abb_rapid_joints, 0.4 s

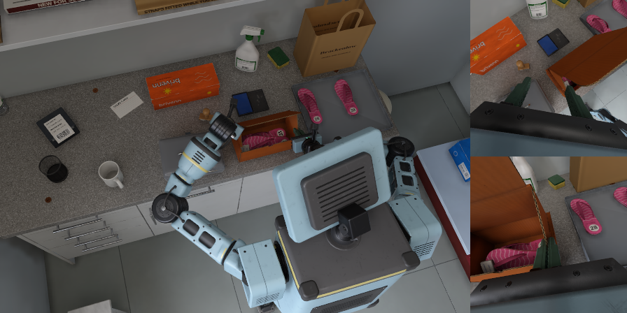R joints 77 31 -82 119 -165 88 83, 517 -93 125, 82 1 -57, 1 -100 -1, 2. L joints 91 43 -61 103 -106 84 6, 547 183 260, 47 -27 -84, -71 -69 -17, 68. Torso joints 507. Base. Camera -140 418 1638, 37 -14 -92, -27 -96 4
T_ROB_R: MoveAbsJ [76.7,31.2,-81.8,118.6,-164.6,88.4,82.6], vmax, fine, tool0;
T_ROB_R: g_MoveTo 1.9;
T_ROB_L: MoveAbsJ [91.1,43.1,-60.6,102.7,-106.1,84.3,6.4], vmax, fine, tool0;
T_ROB_L: g_MoveTo 68.2;
Set_torso [506.5];
Set_base [0.0,0.0,0.0];

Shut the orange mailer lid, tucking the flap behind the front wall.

T_ROB_R: MoveAbsJ [76.7,31.2,-81.7,118.4,-164.1,88.1,82.4], vmax, fine, tool0;
T_ROB_R: g_MoveTo 0.3;
T_ROB_L: MoveAbsJ [97.6,33.5,-61.8,86.0,-98.7,90.3,-14.3], vmax, fine, tool0;
Set_base [0.1,0.1,0.0];
